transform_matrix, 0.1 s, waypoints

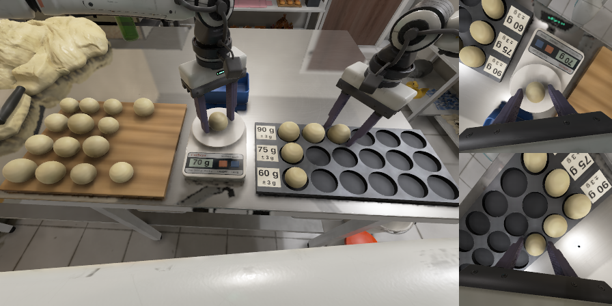R 451 -328 28, 0 0 -100, 87 50 0, 64. L 487 1 59, 0 0 -100, -50 86 0, 67. Base. Head -4 56. Camera 141 -5 419, 56 -4 -83, -7 -100 0
right matrix: -0.499 0.866 0.002 0.451 0.866 0.499 0.000 -0.328 -0.001 0.002 -1.000 0.028; gripper: 0.064
left matrix: -0.864 -0.503 -0.002 0.487 -0.503 0.864 -0.004 0.001 0.004 -0.003 -1.000 0.059; gripper: 0.067
base: 0.000 0.000 0.000
head: -0.069 0.977

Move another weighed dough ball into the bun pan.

right matrix: -0.499 0.866 0.003 0.451 0.866 0.499 0.001 -0.328 -0.001 0.003 -1.000 0.043
left matrix: -0.867 -0.498 0.001 0.487 -0.498 0.867 0.000 0.001 -0.001 0.000 -1.000 0.074
head: -0.063 0.962
